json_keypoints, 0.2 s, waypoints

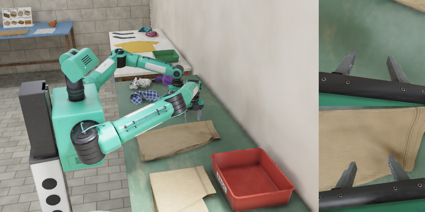R 678 152 106, 1 -1 -100, 100 4 1, 67. L 668 384 110, -1 0 -100, -100 -3 1, 66. Base. Camera 70 -1277 968, 25 86 -45, 96 -29 -3
{"right": {"points": [677.0, 152.7, 225.6, 634.5, 150.4, 105.3, 721.3, 153.8, 105.9]}, "left": {"points": [668.7, 384.1, 230.0, 624.6, 382.8, 110.3, 710.8, 385.3, 109.6]}, "base": [0.0, 0.0, 0.000]}

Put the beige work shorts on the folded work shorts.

{"right": {"points": [671.5, 150.5, 229.6, 629.6, 147.2, 109.1, 716.2, 151.6, 110.1]}, "left": {"points": [663.2, 381.2, 234.0, 619.6, 380.1, 114.2, 705.8, 382.6, 113.8]}, "base": [-82.0, -13.9, -0.077]}
